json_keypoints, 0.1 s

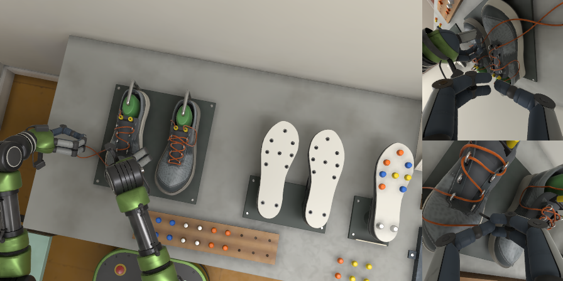R 579 44 86, 47 -16 -87, 52 -75 42, 0, tips 0 -5 129, 12 5 131, -12 4 130. L 593 188 171, 26 -78 -57, 49 61 -62, 4, tips 0 11 130, 12 -10 131, -12 -9 131. Base. Camera 489 -206 1452, 13 4 -99, 19 -98 -1
{"right": {"points": [522.7, 63.8, 189.9, 574.0, 51.7, 81.7, 584.3, 36.8, 90.1], "thumb": [0.0, -4.8, 128.8], "index": [11.5, 5.0, 131.4], "middle": [-11.5, 3.8, 130.3]}, "left": {"points": [562.2, 281.7, 239.0, 598.9, 195.2, 163.4, 587.5, 180.8, 178.0], "thumb": [0.0, 11.1, 129.8], "index": [11.5, -9.8, 130.9], "middle": [-11.5, -9.2, 130.8]}, "base": [0.0, 0.0, 0.000]}

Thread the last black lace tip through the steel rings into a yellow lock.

{"right": {"points": [526.6, 65.0, 182.2, 577.9, 53.0, 73.9, 588.2, 38.0, 82.3], "thumb": [0.0, -3.7, 128.2], "index": [11.5, 2.9, 129.2], "middle": [-11.5, 1.8, 128.9]}, "left": {"points": [562.1, 281.7, 239.2, 598.9, 195.3, 163.6, 587.4, 180.8, 178.3], "thumb": [0.0, 11.0, 129.8], "index": [11.5, -9.5, 130.7], "middle": [-11.5, -9.1, 130.9]}}
